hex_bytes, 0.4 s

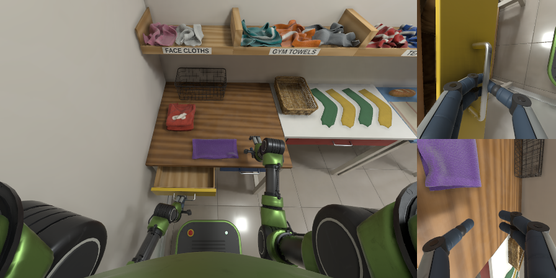R 247 768 456, -9 62 78, 1 -78 63, 43, tips 0 -31 146, 12 30 147, -12 30 147. L -143 957 200, 20 71 68, -1 69 -72, 0, tips 0 2 143, 12 -4 145, -12 -1 144. Base. Head 0 57. Camera 1639, 0 84 54, 100 0 0

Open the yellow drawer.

800800800800800800A778008008008008008008008008007FF80D7F57E98017F5FF180080080080080A7F4800800800800800800800800
